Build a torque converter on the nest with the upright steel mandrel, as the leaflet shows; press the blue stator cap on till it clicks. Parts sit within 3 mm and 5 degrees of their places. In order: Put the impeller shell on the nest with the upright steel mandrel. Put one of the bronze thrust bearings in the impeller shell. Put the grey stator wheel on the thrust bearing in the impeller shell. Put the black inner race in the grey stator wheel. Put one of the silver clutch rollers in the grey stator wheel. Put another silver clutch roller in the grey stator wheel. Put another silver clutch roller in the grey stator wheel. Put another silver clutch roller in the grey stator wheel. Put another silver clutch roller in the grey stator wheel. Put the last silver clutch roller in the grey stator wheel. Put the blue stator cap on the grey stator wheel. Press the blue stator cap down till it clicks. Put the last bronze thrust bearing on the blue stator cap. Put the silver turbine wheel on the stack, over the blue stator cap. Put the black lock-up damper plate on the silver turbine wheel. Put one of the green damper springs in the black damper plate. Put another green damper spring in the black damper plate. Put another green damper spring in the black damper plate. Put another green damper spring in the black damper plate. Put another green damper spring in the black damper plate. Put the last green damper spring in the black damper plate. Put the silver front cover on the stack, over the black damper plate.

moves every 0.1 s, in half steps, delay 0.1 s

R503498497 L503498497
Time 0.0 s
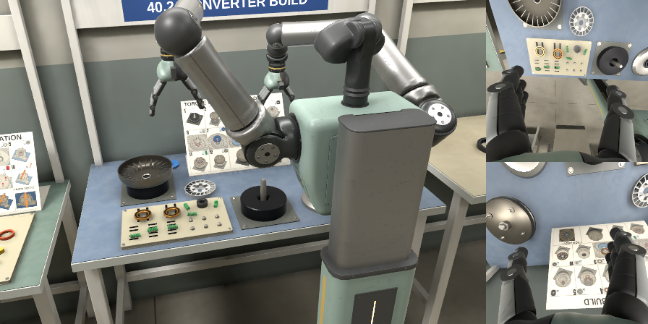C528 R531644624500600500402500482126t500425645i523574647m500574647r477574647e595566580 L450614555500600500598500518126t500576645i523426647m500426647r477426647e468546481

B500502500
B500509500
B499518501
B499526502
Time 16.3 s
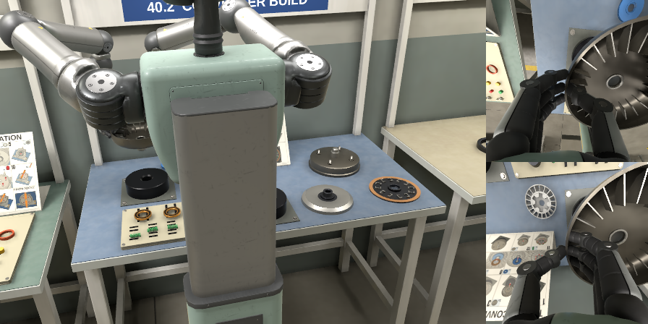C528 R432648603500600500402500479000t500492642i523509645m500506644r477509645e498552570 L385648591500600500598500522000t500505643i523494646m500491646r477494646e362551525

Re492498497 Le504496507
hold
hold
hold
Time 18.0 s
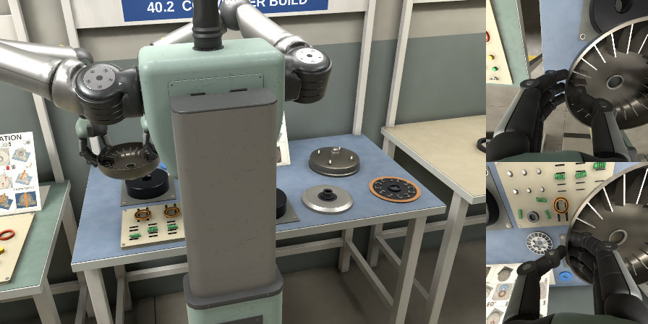C528 R432655559500600500402500479000t500491642i523509645m500506644r477509645e498551571 L385655548500600500598500521000t500505643i523494646m500491646r477494646e343557494

L506492497
hold
hold
B499495500
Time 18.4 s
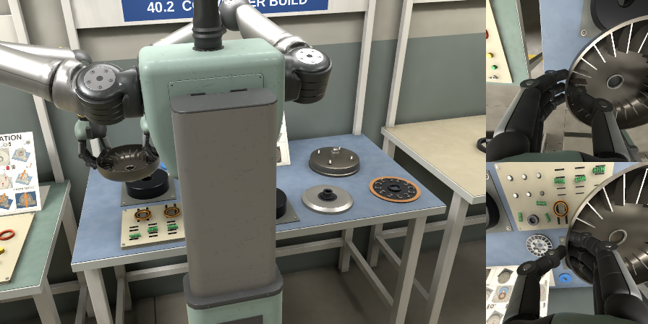C528 R432655559500600500402500479000t500491642i523509645m500506644r477509645e498550571 L385655547500600500598500521000t500505643i523494646m500491646r477494646e343557494

B498487500
B496478500
B494469499
B492461499
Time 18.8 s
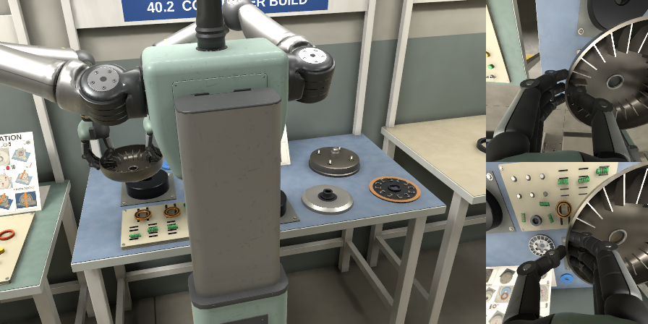C528 R436655558500600500402500479000t500491642i523509645m500506644r477509645e503550572 L389655547501600500598499521000t500505643i523494646m500491646r477494646e348557494

B491453499
Lr500515493 B490446499
B490442500
B489439500
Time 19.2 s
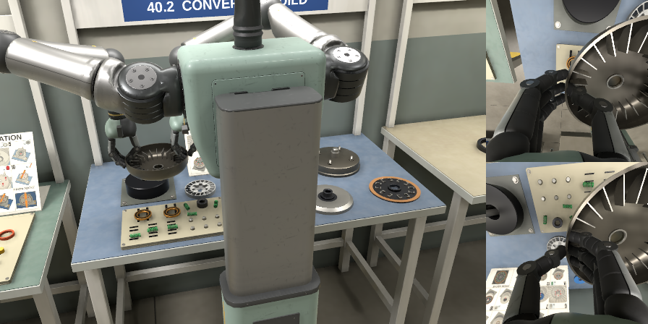C528 R458655559500600500402500479000t500491642i523509645m500506644r477509645e524550572 L411655548500600500598500521000t500505643i523494646m500491646r477494646e369557496

B488435499
B488432498
B488432499
B488433499
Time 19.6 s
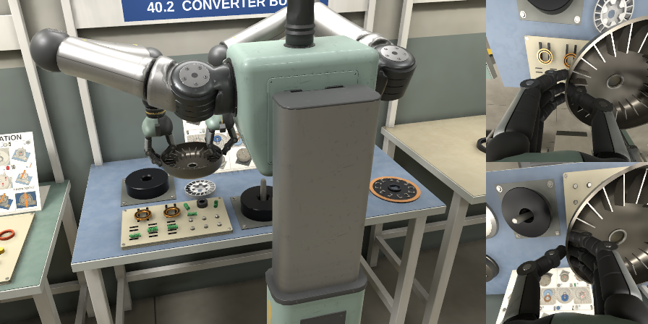C528 R486655561500600500402500479000t500491642i523509645m500506644r477509645e553550573 L439655550500600500598500521000t500505643i523494646m500491646r477494646e397557497

B488435499
Ri500484492m500493497 B489439499
B490445499
B490449499
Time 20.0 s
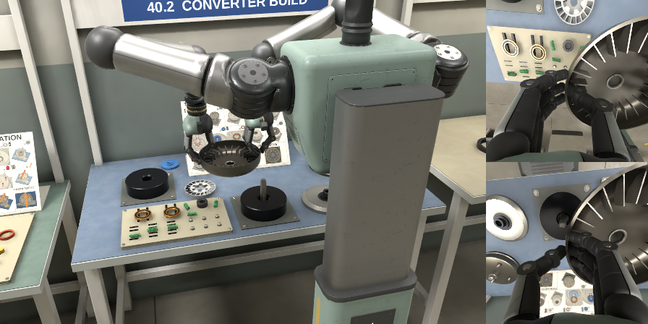C528 R516655562500600500402500479000t500491642i523509645m500506644r477509645e582550574 L469655551500600500598500520000t500505643i523494646m500491646r477494646e426557498

B492457499
B493464500
B495472500
Lt500476485m500518490r500514493 B496481500
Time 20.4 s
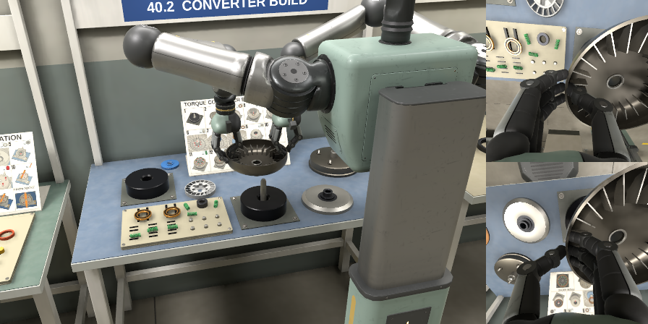C528 R536655563500600500402500480000t500491642i523509645m500506644r477509645e602550575 L489655552500600500598500520000t500505643i523494646m500491646r477494646e446557499

B498489500
hold
hold
hold
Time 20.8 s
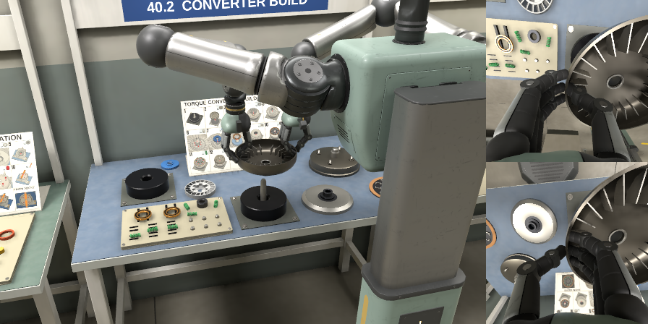C528 R542655563500600500402500480000t500491642i523509645m500506644r477509645e607550575 L495655552500600500598500520000t500505643i523494646m500491646r477494646e452557499

hold
hold
hold
hold
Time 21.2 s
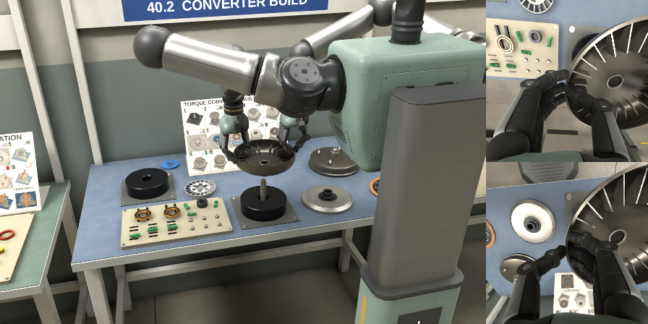C528 R541655563500600500402500480000t500491642i523509645m500506644r477509645e607550575 L494655552500600500598500520000t500505643i523494646m500491646r477494646e452557499

hold
hold
hold
hold
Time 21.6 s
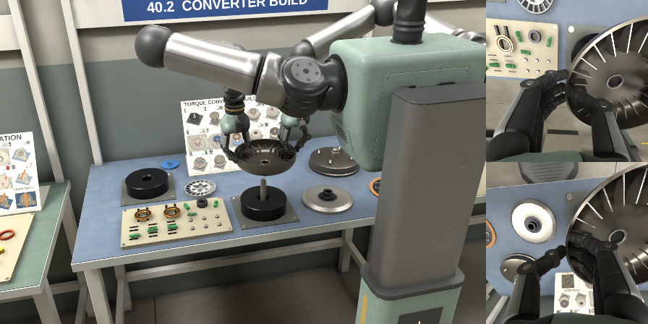C528 R541655563500600500402500480000t500491642i523509645m500506644r477509645e608550575 L494655552500600500598500520000t500505643i523494646m500491646r477494646e452557499

hold
R500508503 L503506503
R495524507 L501524507
R496532504 L500532506
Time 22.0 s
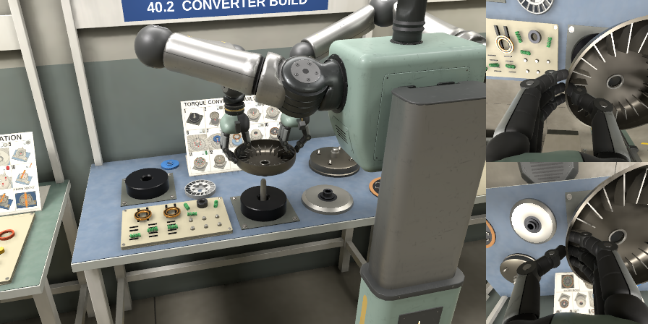C528 R541656563500600500402500480000t500491642i523509645m500506644r477509645e607551575 L494656553500600500598500520000t500505643i523494646m500492646r477494646e452557500

R497532503 L500534503e498534513
R500538500 L503538497e497542511
R502546496 L506546495t500477485m500519489e497542508
R503562494 L506560495e501540516
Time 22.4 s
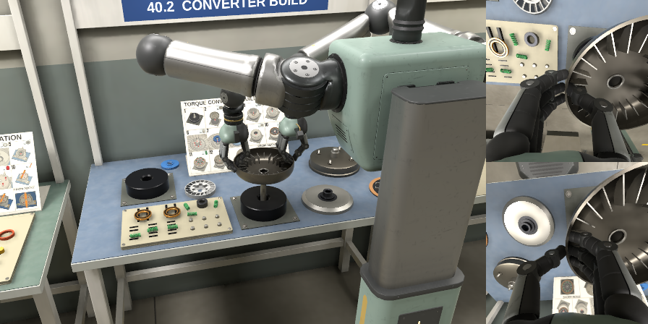C528 R540665565500600500402500480000t500491642i523509645m500506644r477509645e605557575 L493665554500600499598500520000t500505644i523494646m500492645r477494646e451563503

R503568497e487528498 L506568497e501550518
R501562499e486558499 L506562497e502550517
R499552499e494570505 L504552496e501544507
R502534496 L506534497
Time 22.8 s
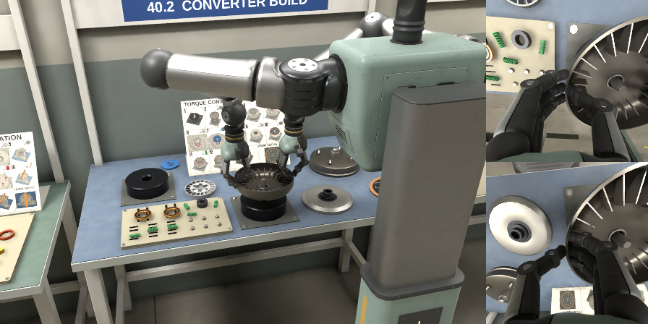C528 R540682564500600500402500480000t500491642i523509645m500506644r477509645e602571576 L493682554500600500598500521000t500505643i523494646m500491645r477494646e451575506

R502520496e499536501 L507522496
R502514496e499532501 L506514495
R502512496e497528500 L507512496
R502504496m500494498r500486493
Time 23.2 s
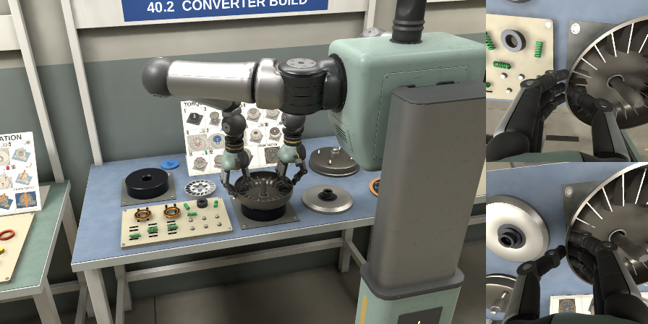C528 R540688565500600500402500480000t500491642i523509645m500506644r477509645e602577577 L493688554500600500598500521000t500505643i523494646m500492645r477494646e452578507

L506502495
hold
hold
R502506496t500513494i500492497m500497499r500493497 L507508496t500488494i500508496m500510495r500507497
Rt500499500i500499500m500499500r500499500 L507506496t500501500i500501500m500501500r500501500
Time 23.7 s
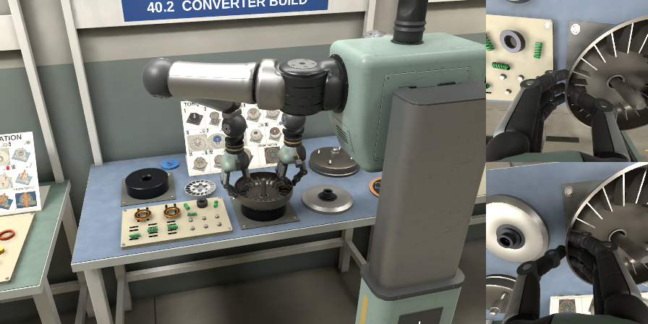C528 R540688565500600500402500480000t500491642i523509645m500506644r477509645e602578577 L493688554500600500598500521000t500505643i523494646m500491645r477494646e452578507

R502504496i500501500m500501500r500501500 L506504495i500499500m500499500r500499500
Lt500501500
R504500496t500501499i500502500m500502500r500502500 L504502496t500501500i500500499r500500499
R506494497500498500500t500500499m500502500 L504496496t500502500m500500499r500500499
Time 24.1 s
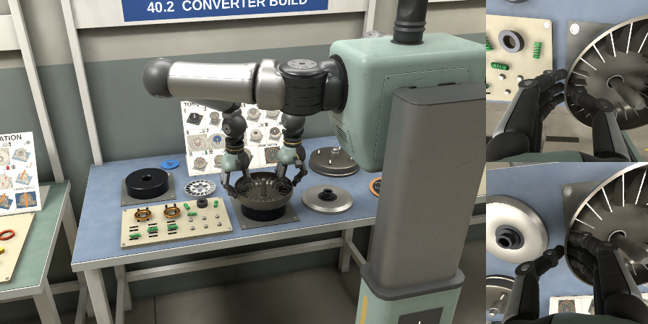C528 R540689564500600500402500480001t500488643i523509645m500507644r477509645e602578576 L493688554500600500598500520000t500506643i523491647m500488646r477491647e452578507

R506470497500488500500t500496500i500507501m500506501r500507501 L503474494500498500500t500507501i500496500m500496500r500496500
R507442499501478501500t500489501i500511501m500512501r500510501 L495450494500496500500t500512501i500491499m500491500r500490499
R525430501504470502500t500488502m500512501r500510501 L464448490499494501500t500514502i500487500m500487501r500487500
R548434505503466500500t500492502m500509501 L431462487499494501500t500515501i500487500m500487501r500487500
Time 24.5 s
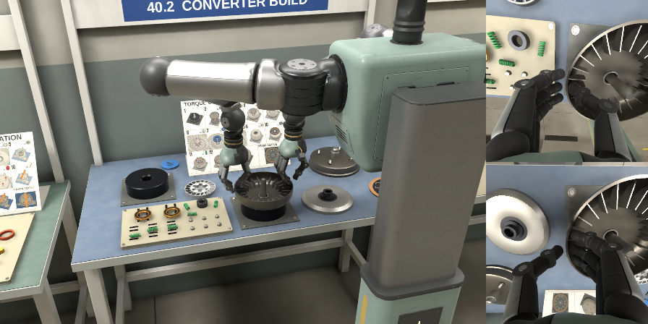C528 R542679565499600501406499465018t500481643i523519646m500517645r477518646e606570578 L490680553500600500597500523017t500516644i523483646m500481646r477483646e450576501

R573454512501464501500m500505501e560448524 L411480486500494500500t500514501i500488501m500488501r500489501
R593472518501464501500e582454530 L401494487500494500500t500513500i500489500m500488500r500489500
R605482523503464503500e591464528 L400500486499494501500t500513500i500489500m500488500r500489500
R608484523503464503500e594468522 L401498487499494501500t500513500i500489500m500488500r500488500
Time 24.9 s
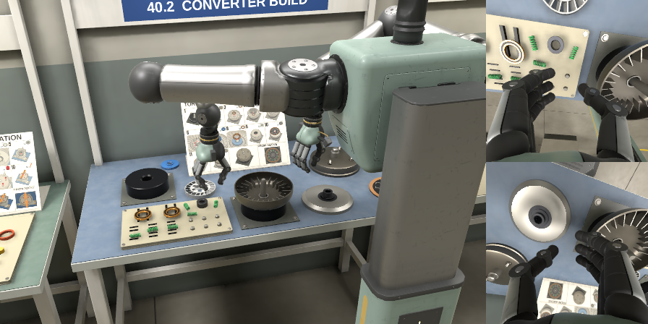C528 R557672568497600502417499444026t500477645i523522646m500521646r477521646e618562583 L471678551501600500596499527043t500529645i523471647m500468647r477471647e448576490

R608488520501464501500e598472518 L401496487500494500500t500511500i500490500m500490500r500490500
R610492519501464501500e600478511 L399498484501494501500t500508500m500494500
R608496520501462501500e603482506 L399502484501494501500m500498500
R605500520501462501500e606486500 L400504486499494501500m500501500
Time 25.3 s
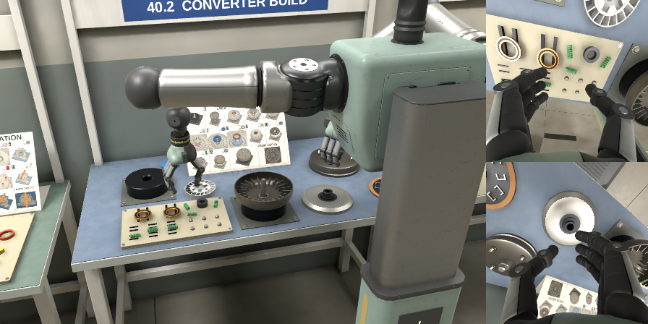C528 R584670573494600503439499421027t500477645i523522646m500521646r477522646e646554587 L446679548501600501595499532066t500541645i523460647m500457647r477460647e447577481

R605504523501464504500e614496494 L403512489499494501500m500502500
R605508523501464504500e628522488 L408522489501494501500
R608510523501464501500e638548482 L413530488501494501500
R609514522501462501500e640558469 L421536488500494503500
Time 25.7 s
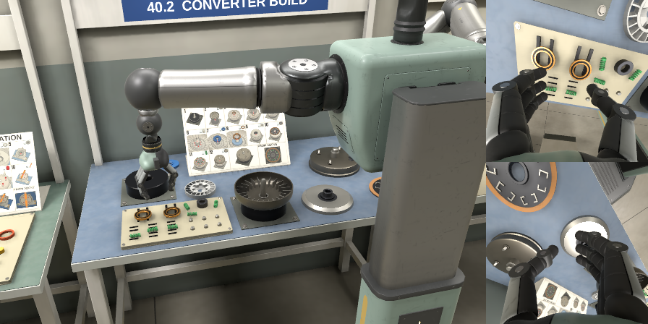C528 R603671578491600502460498408027t500477645i523522646m500521646r477522646e666555586 L427683546501600500593499536065t500542645i523460647m500459647r477460647e447577482

R607514522500462503500e627548454 L445530493
R605514523500464503500e626546442 L461524493501498501500
R604512521501464504500e606536435 L482510495501498501500
R607512522501462501500e595532432
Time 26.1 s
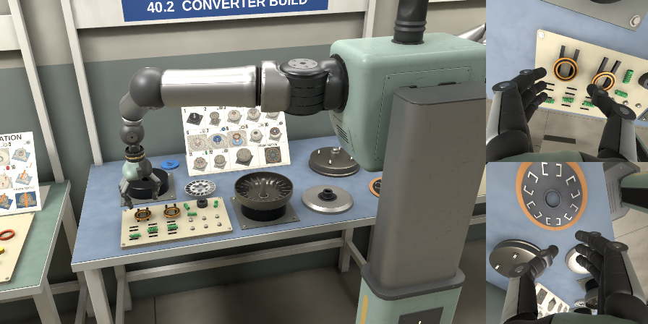C528 R626674583488599499486497401027t500477645i523522646m500521646r477522646e696567576 L415689545501600500593500538065t500542645i523460647m500459647r477460647e448579488

R608514523501462501500
R601514521500464503500
R583510519500470503500e546522450
R563508515501478501500
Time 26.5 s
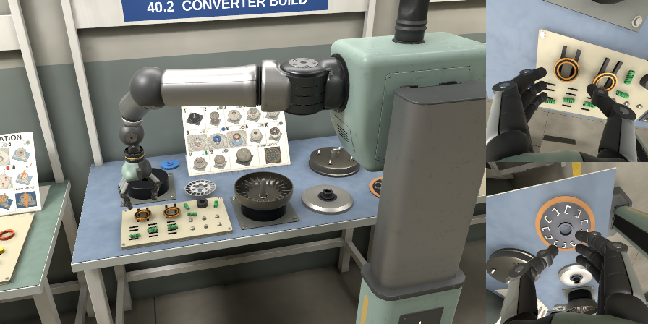C528 R648677587487599495514497401027t500477645i523522646m500521646r477522646e715572560 L416689545500600500592500538065t500542645i523460647m500459647r477460647e448579489

R538504506500488500500
R514500501
hold
hold
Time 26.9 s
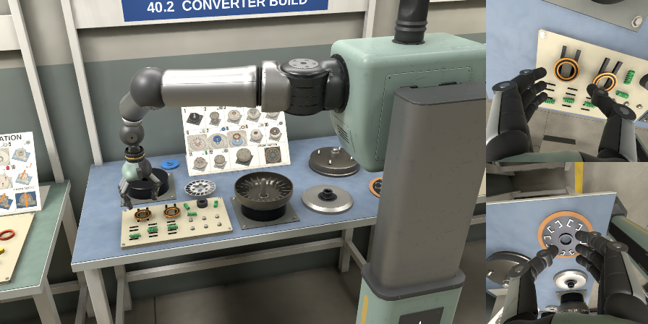C528 R655678589487599494521497402027t500477645i523522646m500521646r477522646e719575555 L416689545500600500592500538065t500542645i523460647m500459647r477460647e448579489

L501498499
L501498499
R501498499
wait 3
L499520501
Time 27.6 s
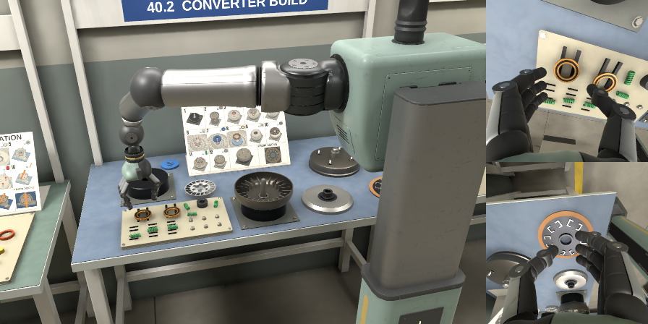C528 R655678589487599494521497402027t500477645i523522646m500521646r477522646e719575555 L415689545500600500592500538065t500542645i523460647m500459647r477460647e448579489

L497540506
L498544504
L500538503
L501528499
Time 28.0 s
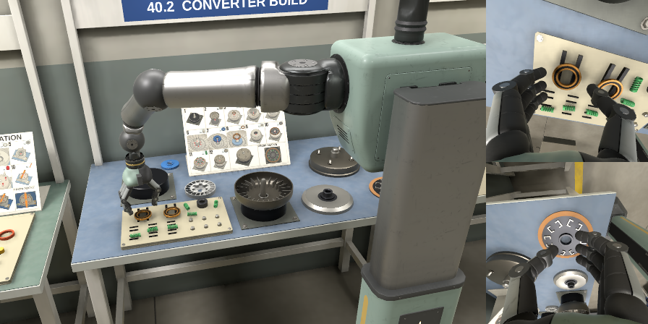C528 R655678589487599494521497402027t500477645i523522646m500521646r477522646e719575555 L415696546500600500592500538065t500542645i523460647m500459647r477460647e448582494

L500520497
L501516499
L503514497
hold
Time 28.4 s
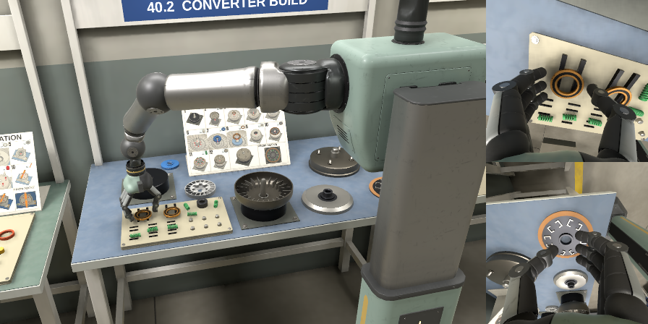C528 R655678589487599494521497402027t500477645i523522646m500521646r477522646e719575555 L415703546500600500592500538065t500542645i523460647m500459647r477460647e449585497

L501500499
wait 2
Lt500498500i500502500m500502500r500502500
Lt500495500i500505500m500505500r500505500
hold
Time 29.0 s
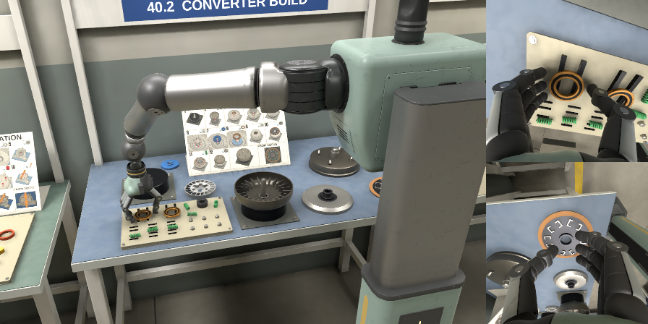C528 R655678589487599494521497402027t500477645i523522646m500521646r477522646e719575555 L415703546500600500592500538064t500541645i523461647m500460647r477461647e449585497

Lt500495500i500505500m500505500r500505500
Lt500495500i500505500m500505500r500505500
Lt500495500i500505500m500501500r500505500
Lt500500499i500505500r500505500
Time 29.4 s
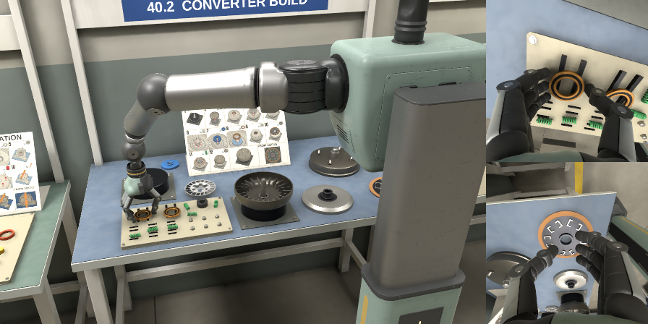C528 R655678589487599494521497402027t500477645i523522646m500521646r477522646e719575555 L415703546500600500592500538055t500537645i523467647m500464647r477467647e449585497

Lt500501500i500505500r500505500
Li500505500r500505500
Li500505500r500505500
Li500505500r500501500
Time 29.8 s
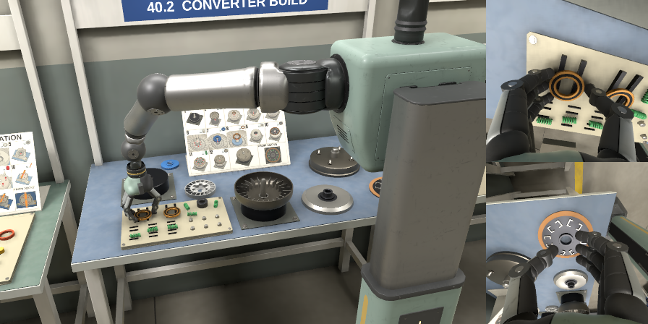C528 R655678589487599494521497402027t500477645i523522646m500521646r477522646e719575555 L415703546500600500592500538057t500538645i523472647m500463647r477472647e449585497

Li500501500r500501500
Lt500495499i500501499m500502499r500503499
Lt500490499i500503499m500504500r500505499
L501494499t500487497i500505498m500506499r500506498
L504476499t500489498i500506499
L511456500t500489498i500507499m500507499r500507499
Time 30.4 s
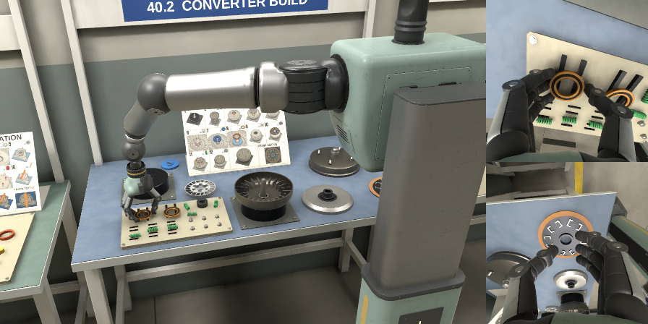C528 R655678589487599494521497402027t500477645i523522646m500521646r477522646e719575555 L415703546500600500592500538053t500536645i523473646m500464647r477473647e449584496

L528434501r500507499
L547418503
L559414505
L566416507
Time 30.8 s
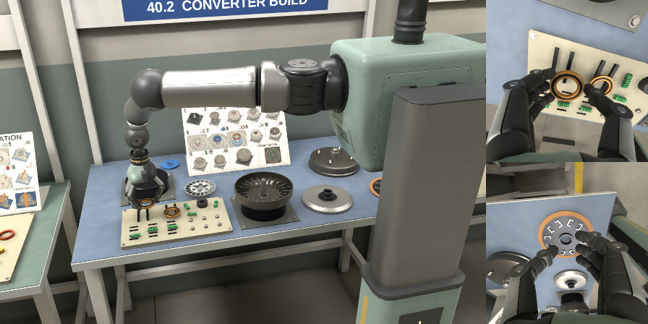C528 R655678589487599494521497402027t500477645i523522646m500521646r477522646e719575555 L422688547500600501592500538053t500536645i523474647m500465646r477473647e447578485

L579432509
L594450511e499486487
L603470511e501488501
L608484512e501494516
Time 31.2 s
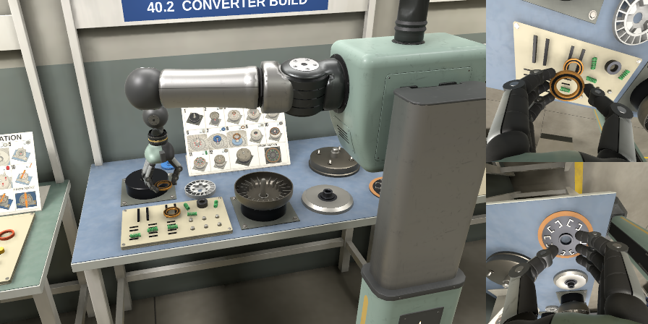C528 R655678589487599494521497402027t500477645i523522646m500521646r477522646e719575555 L437676549499600501592500538053t500536645i523474647m500465646r477473647e447576481

L608494512e502496526
L608498512e501492531
L607500513501500499500e505492544
L607498513e508490553
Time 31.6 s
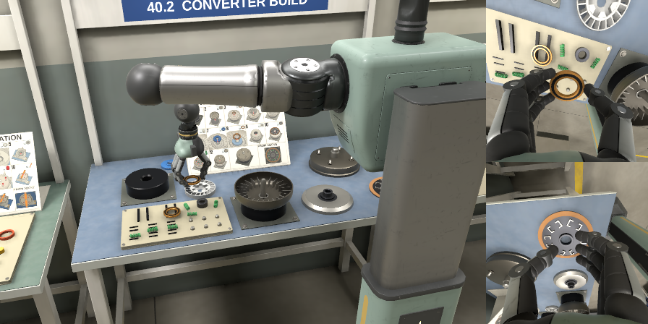C528 R655678589487599494521497402027t500477645i523522646m500521646r477522646e719575555 L463674552499600500592501538053t500536645i523474647m500465646r477473647e447575487

L611498512
L608498512
L607498510
L608498512
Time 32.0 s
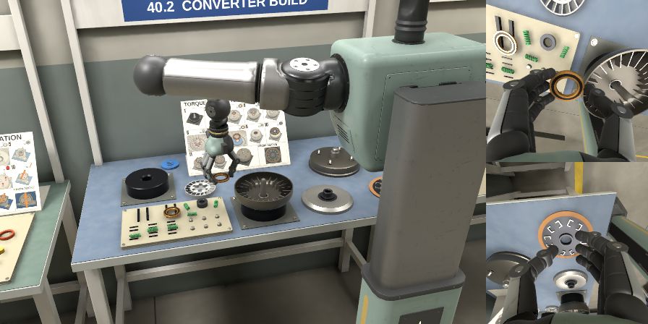C528 R655678589487599494521497402027t500477645i523522646m500521646r477522646e719575555 L484674554500600500592500538053t500536645i523474647m500465646r477473647e449573497

L606498512e532492588
L606498512e537490591
L590498510
L571498506
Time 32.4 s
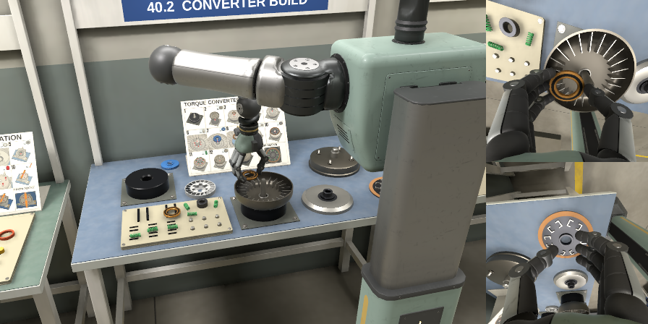C528 R655678589487599494521497402027t500477645i523522646m500521646r477522646e719575555 L507674557500600500592500538053t500536645i523474647m500465646r477473647e456572516

L538498503
hold
hold
L497498497
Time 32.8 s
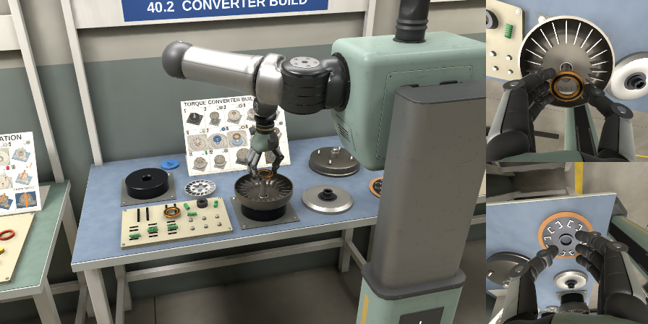C528 R655678589487599494521497402027t500477645i523522646m500521646r477522646e719574555 L517674559500600500592500538053t500536645i523474647m500465646r477473647e460572524

hold
hold
hold
L497498500
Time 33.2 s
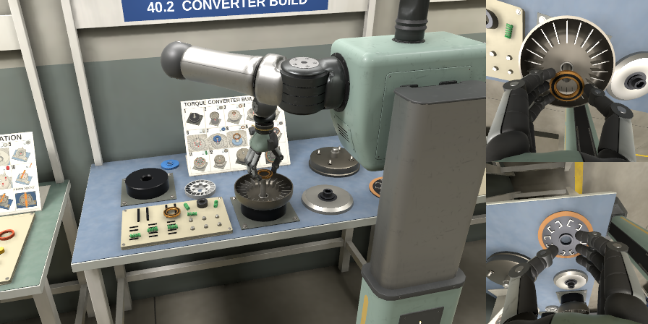C528 R655678589487599494521497402027t500477645i523522646m500521646r477522646e719574555 L517674559500600500592500538053t500536645i523474647m500465646r477473647e460572524

hold
hold
hold
hold
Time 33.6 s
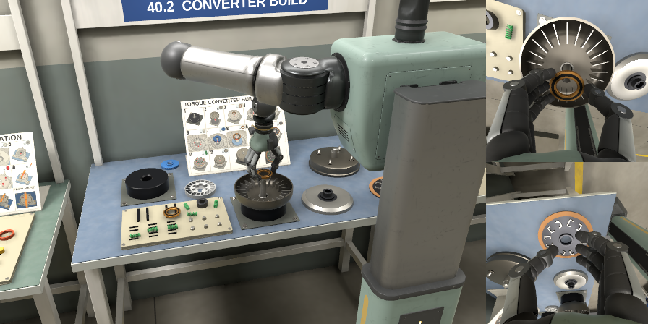C528 R655678589487599494521497402027t500477645i523522646m500521646r477522646e719574555 L517674559500600500592500538053t500536645i523474647m500465646r477473647e460572524

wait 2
L500528497
L500556497
L499568496
L499566496
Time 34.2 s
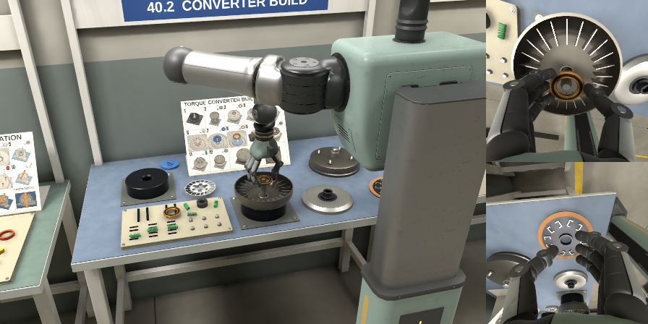C528 R655678589487599494521497402027t500477645i523522646m500521646r477522646e719574555 L517682559500600500592500538053t500536645i523474647m500465646r477473647e461576525

L500550497
L500534497
L500522497e504506507
L499516496
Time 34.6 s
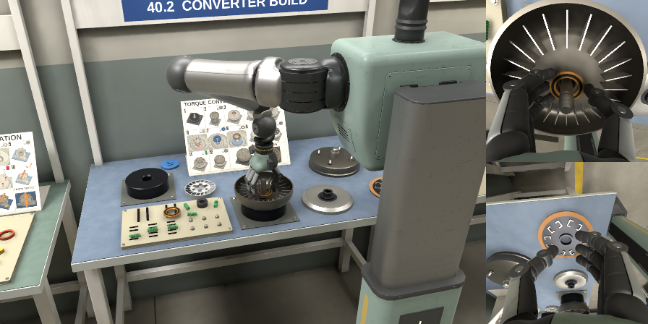C528 R655678589487599494521497402027t500477645i523522646m500521646r477522646e719574555 L517692559500600500592500538053t500536645i523474647m500465646r477473647e462582527

L500506500
L499502499
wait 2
Lt500494499i500503499m500503499r500503499
Lt500499500i500499500m500499500r500499500
Lt500501500
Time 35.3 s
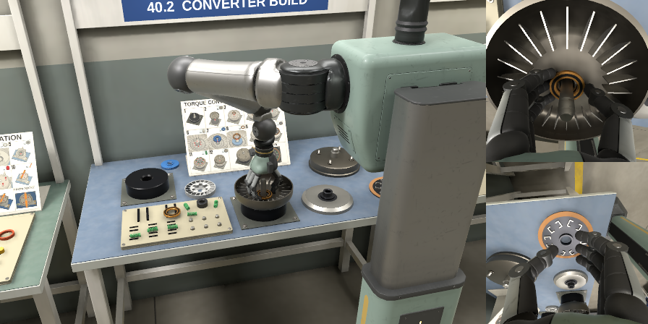C528 R655678589487599494521497402027t500477645i523522646m500521646r477522646e719575555 L517694559500600500592500538054t500536645i523474647m500465646r477473647e463583528

Li500499500m500499500r500499500
Lt500501500i500499500m500499500r500499500
Lt500501500i500498500m500498500r500498500
Lt500505500i500494500m500495500r500494500
Lt500508500i500487500m500494500r500487500
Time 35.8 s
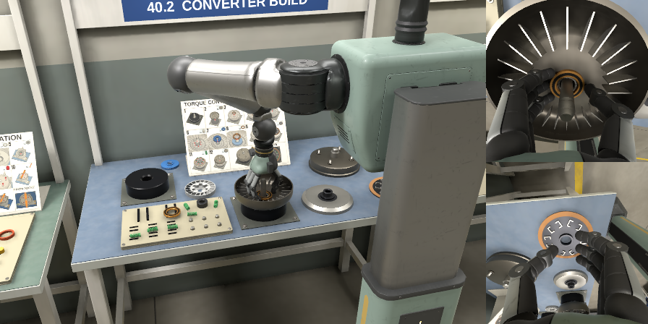C528 R655678589487599494521497402027t500477645i523522646m500521646r477522646e719575555 L517694559500600500592500538057t500538645i523472647m500463646r477472647e463583528

Lt500508500i500484500m500497500r500485500
Lt500505500i500486500r500487500
Lt500499500i500487499r500491499
Lt500497500m500501500
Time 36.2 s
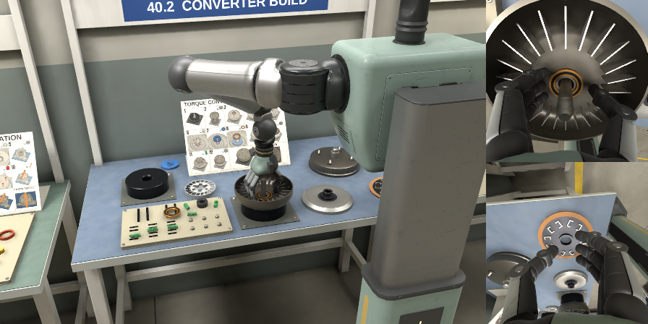C528 R656678589487599494521497402027t500477645i523522646m500521646r477522646e719575555 L518694559500600500592500538068t500545645i523462647m500459646r477459647e463583528

Lt500496500m500502500
Lr500497500
Li500492500r500498500
L493502498r500500501
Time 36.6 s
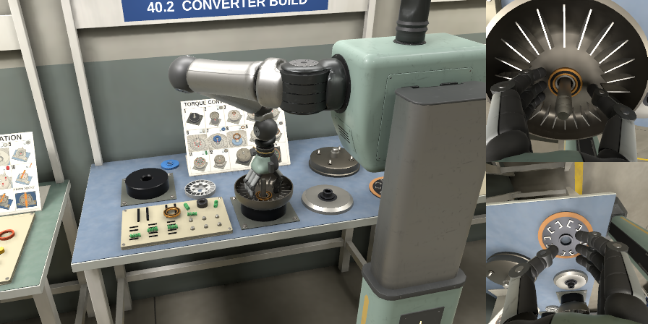C528 R656678589487599494521497402027t500477645i523522646m500521646r477522646e719575555 L518694559500600500592500538063t500541645i523459646m500460647r477456646e463583528

Li500493500r500501501
Lr500502501
Li500494500r500503500
Li500494501r500503500
Lr500503500
Li500495501
Li500495500
hold
L494484500t500504500i500491500m500496500r500497500
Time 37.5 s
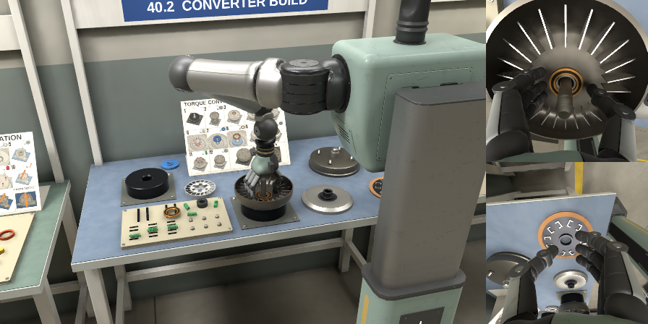C528 R655678589487599494521497402027t500477645i523522646m500521646r477522646e719575555 L517694558499600500592501538063t500541645i523459647m500460647r477460647e463583529

L494452500501498499500t500507500i500486499m500493500r500493500
L487428504501494499500t500511500i500483499m500490500r500490500
L471422513499494499500t500512500i500486499m500489500r500489500
L449442528499494499500t500513500i500493500m500488500r500488500
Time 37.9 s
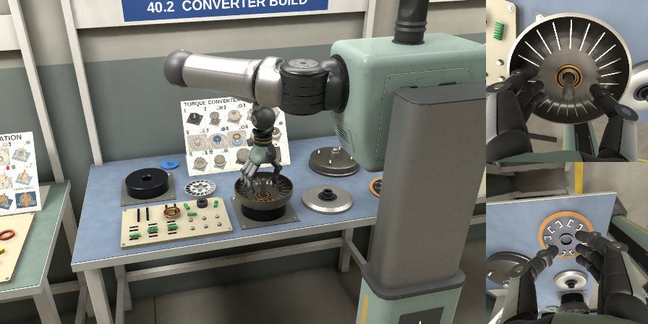C528 R655678589487599494521497402027t500477645i523522646m500521646r477522646e719575555 L515683560500600501591500541078t500548645i523445647m500453647r477452647e461578526

L425472542500494500500t500513500i500496500m500488500r500488500
L409498548500494500500t500513500i500495500m500488500r500488500
L400506554500494500500t500511500i500492500m500489500r500489499e491492484
L403506551500494500500t500511500i500490500m500489500r500489499e500496497
